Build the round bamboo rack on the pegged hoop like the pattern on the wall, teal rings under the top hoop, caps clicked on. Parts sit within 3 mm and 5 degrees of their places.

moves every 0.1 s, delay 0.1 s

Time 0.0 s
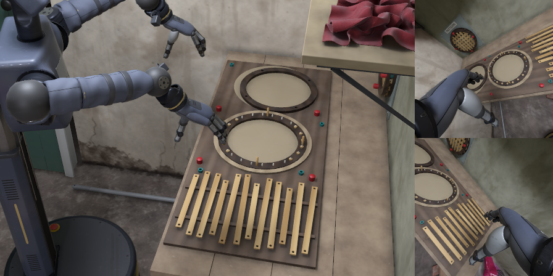C539 R497742540500600500599500513096t515488623i521606624m504606625r487607622l472604602e407678491 L482740645500600500401500486096t515512623i521394624m504394625r487393622l472396602e433710717

hold
R500498500 L500498500
R500493500e500493500 L500493500e500493500
R500487500e500486500 L500487500e500487500
R499481500e500481500 L499481500e500481500
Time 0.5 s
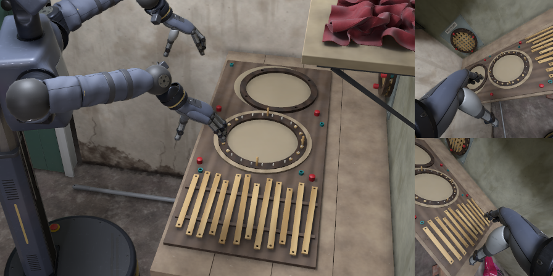C539 R497738540500600500599500513096t515488623i521606624m504606625r487607622l472604602e407675491 L482737645500600500401500486096t515512623i521394624m504394625r487393622l472396602e433707717

R499477500e499479500 L499477500e500478500
R500473500e499478500 L500473500e500476499
R500476500e500479500 L500476500e500478500
R500478500e500479500 L500478500e500479500
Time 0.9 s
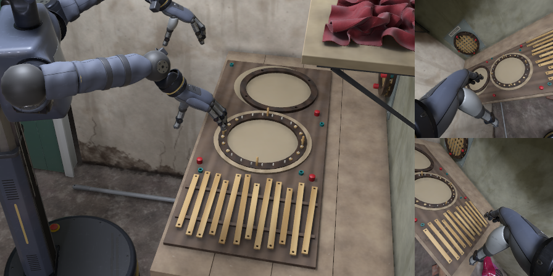C539 R497728540500600500599500513096t515488623i521606624m504606625r487607622l472604602e407666491 L482726645500600500401500486096t515512623i521394624m504394625r487393622l472396602e433697717

R500479500e500479500 L500479500e500480500
R500479500e500479500 L500479500e500479500
R500480501e500479500 L500480500e500479500
R500480501e500479500 L500480500e500480500
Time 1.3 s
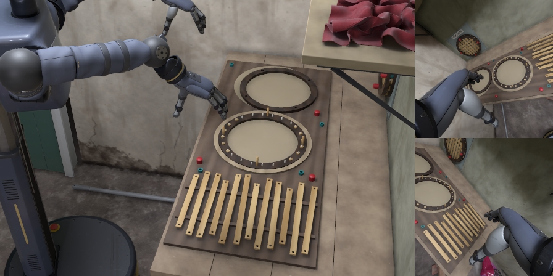C539 R497719540500600500599500513096t515488623i521606624m504606625r487607622l472604602e407659491 L482718645500600500401500486096t515512623i521394624m504394625r487393622l472396602e433690717

R500480500e500480500 L500481501e500480501
R500480500e500480500 L500480500e500480500
R499480500e500480500 L499480500e500480500
R499480500e500479500 L499480500e500480500
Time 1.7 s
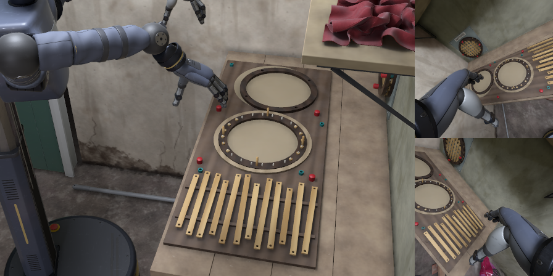C539 R497710540500600500599500513096t515488623i521606624m504606625r487607622l472604602e407648492 L482708645500600500401500486096t515512623i521394624m504394625r487393622l472396602e433679717

R500480500e500479500 L500480500e500480500
R500483500e501480500 L500483500e500481501
R500489500e501484499 L500489500e500485501
R500495500e501492500 L500495501
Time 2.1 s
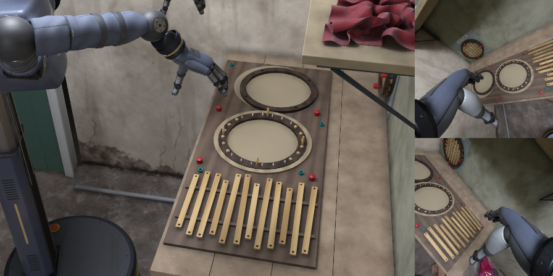C539 R497702540500600500599500514096t515488623i521606624m504606625r487607622l472604602e407639491 L482701645500600500401500486096t515512623i521394624m504394625r487393622l472396602e433671717

R500499500
hold
hold
hold
hold
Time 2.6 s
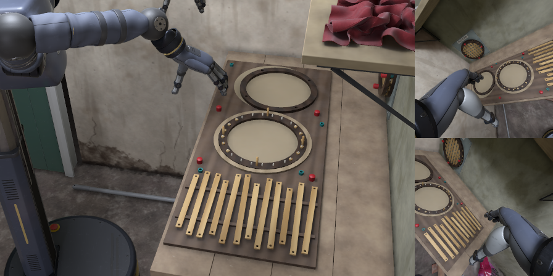C539 R497702540500600500599500513096t515488623i521606624m504606625r487607622l472604602e407639491 L482701645500600500401500486096t515512623i521394624m504394625r487393622l472396602e433671717

B505500506
B513500517
B524501530
R506502503 B534501542
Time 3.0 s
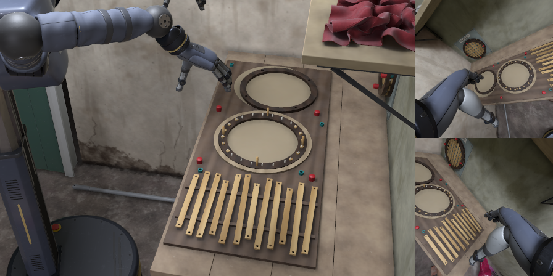C539 R504702546501600500598499518096t515488623i521606624m504606625r487607622l472604602e418639495 L484700651501600500402501482096t515512623i521394624m504394625r487393622l472396602e433671721

R507502505 L506503504 B542502552
B549503562
L501501503 B554503569
R499499503 B558504571
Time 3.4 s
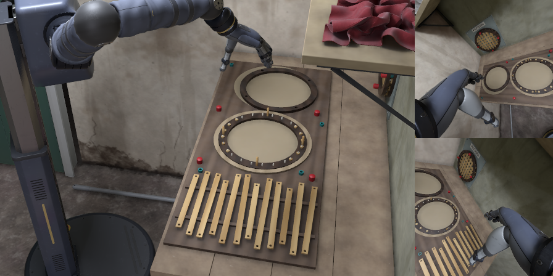C539 R535702579500600500593500536096t515488623i521606624m504606625r487607622l472604602e458639512 L496701678500600500407500464096t515512623i521394624m504394625r487393622l472396602e432671737

B560504575
L499500502 B561504575
B559504572
B555504569
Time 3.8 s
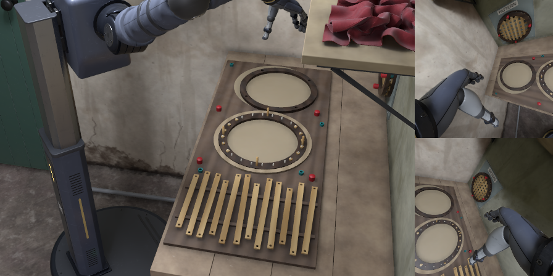C539 R563703626500600500583500556096t515488623i521606624m504606625r487607622l472604602e503639543 L502701713500600500417500444096t515512623i521394624m504394625r487393622l472396602e426671757

B550503562
B543503553
B535502543
R497498496 L498498497 B525502531
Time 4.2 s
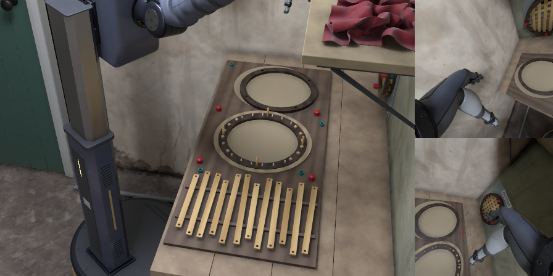C539 R575703665500600500572501569096t515488623i521606624m504606625r487607622l472604602e531639573 L501701741500600500428500431096t515512623i521394624m504394625r487393622l472396602e418671770

L499498496 B516501517
R499499495
R499498494 L499498495 B500501495
B499501486
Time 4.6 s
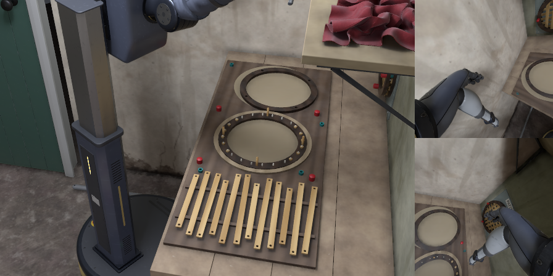C539 R578702671500600500571500571096t515488623i521606624m504606625r487607622l472604602e535639577 L502701745500600500429500429096t515512623i521394624m504394625r487393622l472396602e419671772

B500501476
L501500500 B500501465
R502501501 B500501456
B501501448
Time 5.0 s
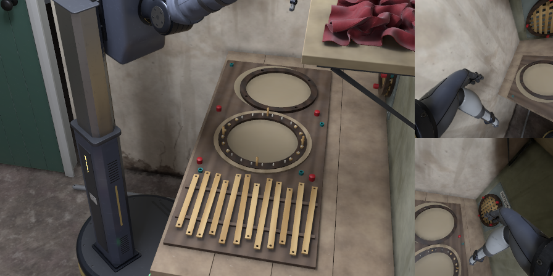C539 R579702655500600500577500563096t515488623i521606624m504606625r487607622l472604602e528639566 L511701737500600500423500436096t515512623i521394624m504394625r487393622l472396602e432671772

R500500497 B501501440
B500501432
L500499498 B500501428
B500501425
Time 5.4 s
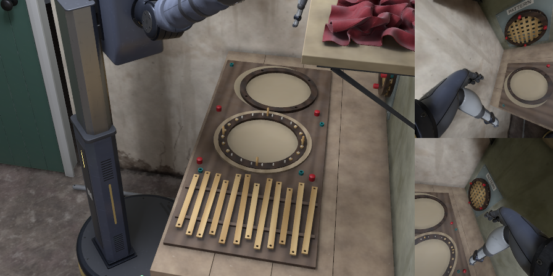C539 R579702624500600500588500547096t515488623i521606624m504606625r487607622l472604602e511639548 L529701717500600500412500453096t515512623i521394624m504394625r487393622l472396602e458671768

R500500500 B501501422
R500500500 B501501420
B501501420
B501501421
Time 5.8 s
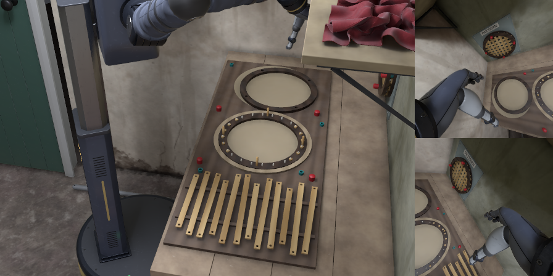C539 R571702588500600500597500524096t515488623i521606624m504606625r487607622l472604602e486640530 L544701691500600500403500475096t515512623i521394624m504394625r487393622l472396602e488671757

B501501424
B501501428
B501501434
B501501440
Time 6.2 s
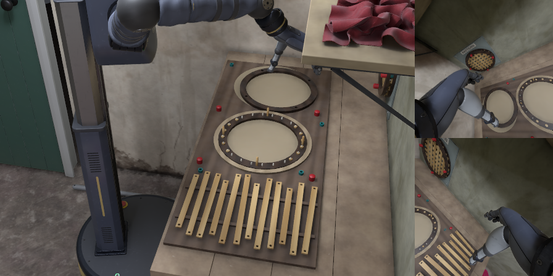C539 R555702558500600500600500503096t515488623i521606624m504606625r487607622l472604602e461640520 L552701664500600500400500497096t515512623i521394624m504394625r487393622l472396602e512671741

B501501447
B501501455
R500500501 L500500502 B501501465
R501500502 L500500502 B501501475
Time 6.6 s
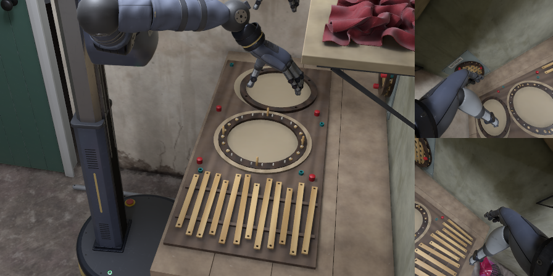C539 R542702541500600500599500489096t515488623i521606624m504606625r487607622l472604602e443640516 L554701646500600500401500511096t515512623i521394624m504394625r487393622l472396602e525671728

L500500502 B501501485
R501499503
R501499502 L500500502
hold
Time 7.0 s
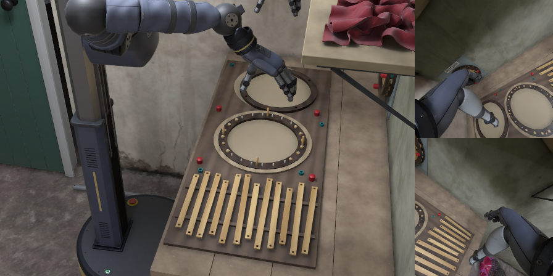C539 R540702538500600500599500486096t515488623i521606624m504606625r487607622l472604602e441639516 L554701643500600500401500514096t515512623i521394624m504394625r487393622l472396602e527671726

hold
hold
B500500500
hold
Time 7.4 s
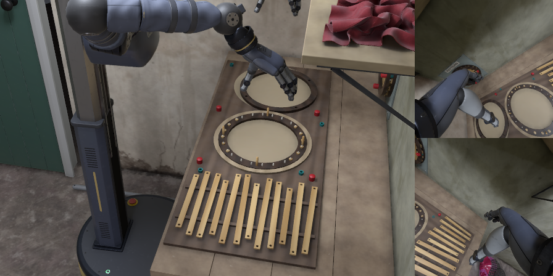C539 R540702538500600500599500486096t515488623i521606624m504606625r487607622l472604602e441639516 L554701643500600500401500514096t515512623i521394624m504394625r487393622l472396602e527671726

R499502498
R498506495
R497510491e497513491
R496514487e496520487
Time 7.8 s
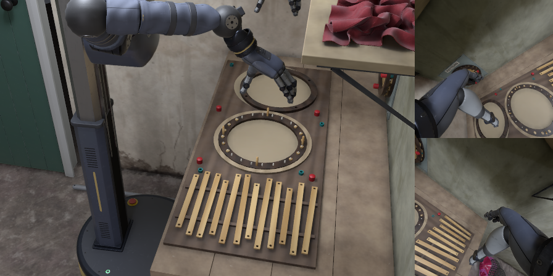C539 R540705536500600500599500486096t515488623i521606624m504606625r487607622l472604602e440642514 L554701644500600500401500514096t515512623i521394624m504394625r487393622l472396602e527671726

R494520484e495524486
R493524482499500501500e493528484
R492528482e493534483
R491532483e491539484
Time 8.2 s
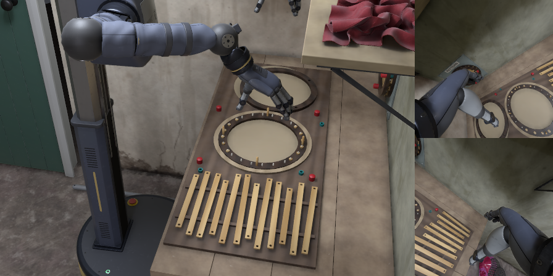C539 R537715529499600499599501486096t515488623i521606624m504606625r487607622l472604602e437654507 L554701643500600500401500514096t515512623i521394624m504394625r487393622l472396602e527671726

R491537484e490543485
R490541485499501501500e489548486
R489544488e489552489
R489547492e489555493
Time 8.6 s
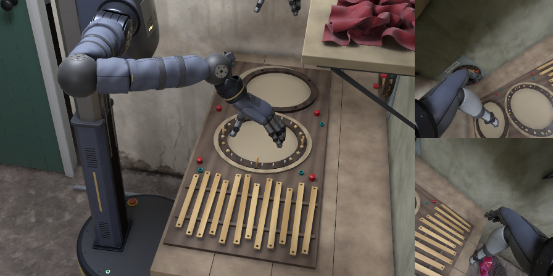C539 R533732522498600499599501485096t515488623i521606624m504606625r487607622l472604602e433675502 L554701643500600500401500514096t515512623i521394624m504394625r487393622l472396602e527671726

R489548497e489557496
R489548502e489558502
R490548506e490559507
R491546511e491558511
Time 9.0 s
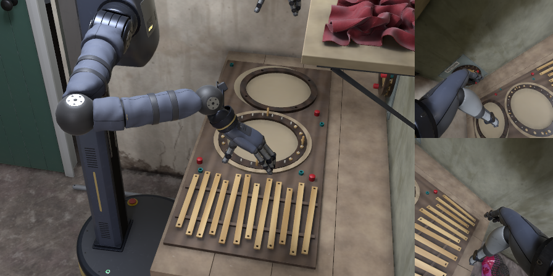C539 R528754522498600499599502485096t515488623i521606624m504606625r487607622l472604602e428701502 L554701643500600500401500514096t515512623i521394624m504394625r487393622l472396602e527671726

R492544515500501500500e492555515
R493541518e493553519
R494537521500501500500e494551523
R495534523500501500500e495546525
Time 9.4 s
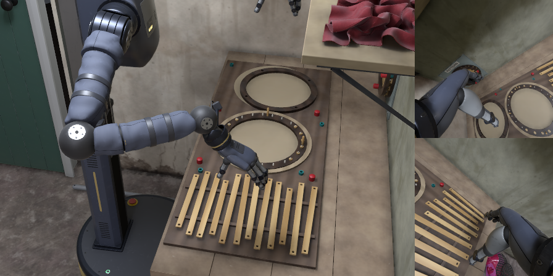C539 R525772530498600499599502484096t515488623i521606624m504606625r487607622l472604602e424724510 L554701643500600500401500514096t515512623i521394624m504394625r487393622l472396602e527671726

R496529524500501499500e495541526
R497524524500501499500e496537526
R498520523e497532525
R498516521500501500500e498526523
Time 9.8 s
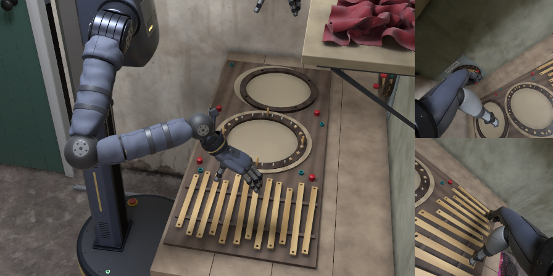C539 R523783540499600499598501482096t515488623i521606624m504606625r487607622l472604602e423741521 L554701643500600500401500514096t515512623i521394624m504394625r487393622l472396602e527671726

R499513518501501499500e498522521
R499510515501501499500e498517518
R499507511500501500500e499512513
R500505508e500508509
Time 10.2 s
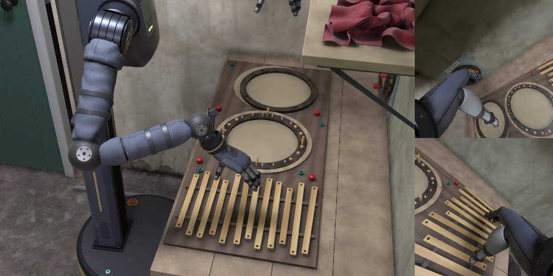C539 R523788547500600500598500481096t515488623i521606624m504606625r487607622l472604602e422748529 L554701644500600500401500514096t515512623i521394624m504394625r487393622l472396602e527671726

hold
hold
hold
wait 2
L499501499500501501500
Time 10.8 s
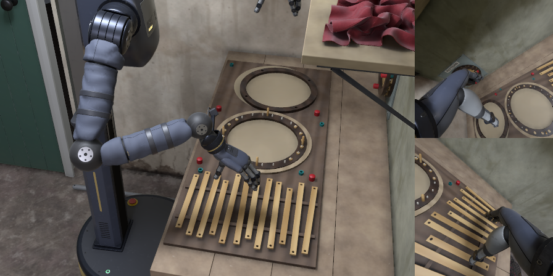C539 R523788548500600500598500481096t515488623i521606624m504606625r487607622l472604602e422749530 L554701643500600500401500514096t515512623i521394624m504394625r487393622l472396602e527671726

L499502498499502501500
L499503497499504502500e502510500
L498504496498505502500e503515499
L498506495498506503500e503516499
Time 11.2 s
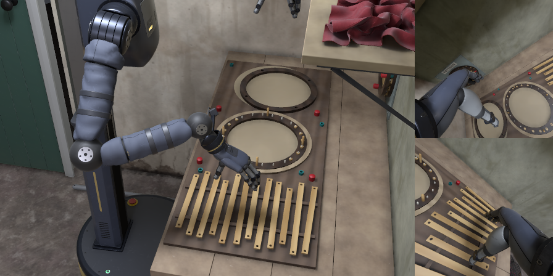C539 R523788548500600500598500481096t515488623i521606624m504606625r487607622l472604602e422749530 L554702642497600498402498519096t515512623i521394624m504394625r487393622l472396602e528675726

L497506494497508503500e503520499
L497507493496509504500e503524499
L497508494496509504500e502525499
Re501502500 L498509495495510504500e501528500
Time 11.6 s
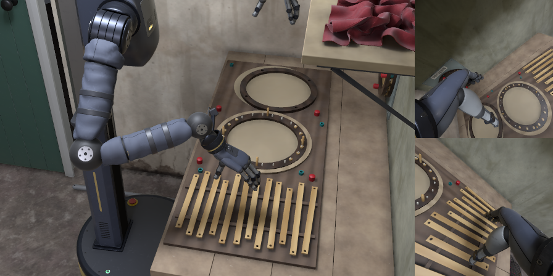C539 R523788548500600500598500481096t515488623i521606624m504606625r487607622l472604602e422749530 L552705639491599494405494532096t515512623i521394624m504394625r487393622l472396602e529684726

L499509496494510504500e499532502
L500510497494510504500e498534501
L500511499493511504500e496535500
L502512501492510503500e493539502
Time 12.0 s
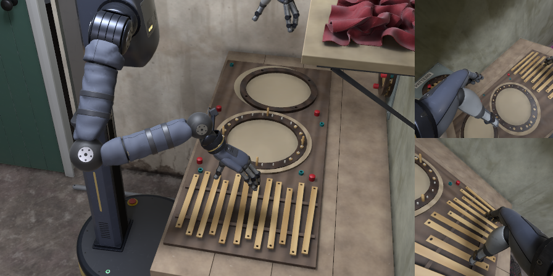C539 R523788548500600500598500481096t515488623i521606624m504606625r487607622l472604602e422750530 L552710637484598487412492547096t515512623i521394624m504394625r487393622l472396602e528699726

L504513504491509503500e490540503
L505515506491509502500e487541503
L507517510491508501500e484542503
L508519514491506501500e480542504
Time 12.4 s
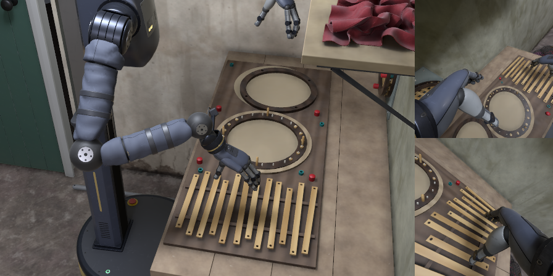C539 R523788548500600500598500481096t515488623i521606624m504606625r487607622l472604602e422749530 L554716640479595476420497559096t515512623i521394624m504394625r487393622l472396602e523717727

L509521518491504500500e476542505
L510524523491503499500e473540505
R499500501 L511528527492502498500e469539507
L510531531493500498500e466536507
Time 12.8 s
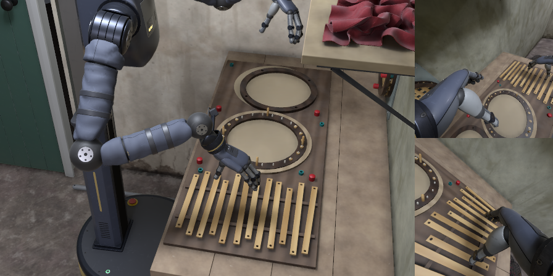C539 R523788548500600500598500481096t515488623i521606624m504606625r487607622l472604602e422749530 L558725647478591466423505563096t515512623i521394624m504394625r487393622l472396602e514730729

L509534536494499498500e463534507
L506537540496498497500e461531508
L504539544498496496500e458528509
L501541547499495496500e457524509
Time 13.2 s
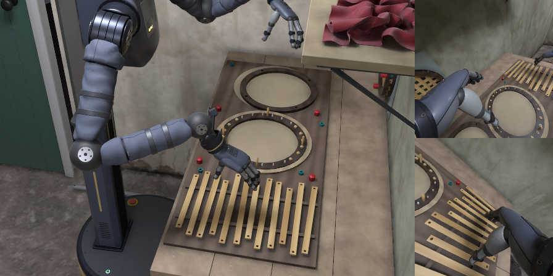C539 R523788548500600500598500481096t515488623i521606624m504606625r487607622l472604602e422750530 L561742666484589458421514560096t515512623i521394624m504394625r487393622l472396602e494748733

L497541550501495496500e455520509
L492542553503495497500e455515509
L489541555505494497500e455511509
L485540556506494497500e456508509
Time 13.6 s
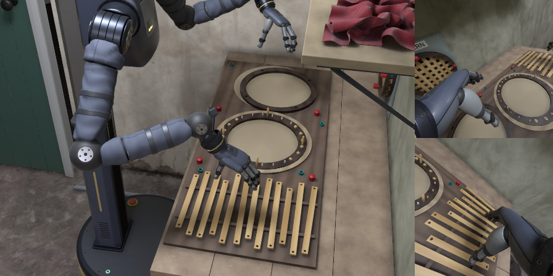C539 R523788548500600500598500481096t515488623i521606624m504606625r487607622l472604602e422749530 L559758686491590458418517554096t515512623i521394624m504394625r487393622l472396602e479754736

L481537556507494497500e457505509
L478534556509495498500e459502508
L476530554510495498500e461499508
L474526552510496499500e463496508
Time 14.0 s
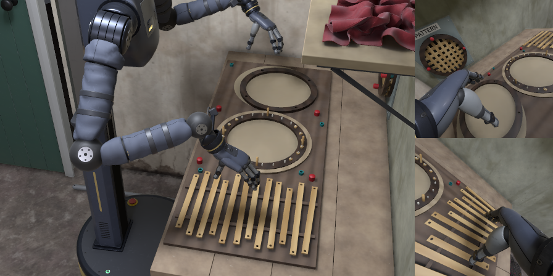C539 R523788548500600500598500481096t515488623i521606624m504606625r487607622l472604602e422750530 L549776714499595470413514548096t515512623i521394624m504394625r487393622l472396602e455757740

L473523550510497499500e466494507
L473519548510497499500e469493506
L474516544510497500500
L475512539510498501500
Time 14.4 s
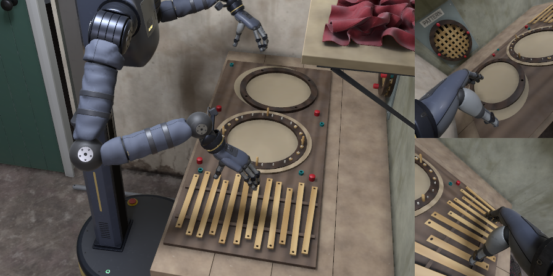C539 R523788548500600500598500481096t515488623i521606624m504606625r487607622l472604602e422749530 L537784735501599484411508545096t515512623i521394624m504394625r487393622l472396602e441754742

L477509534509499501500
L480506530508499500500
L483505525507499500500
L486503520505499501500
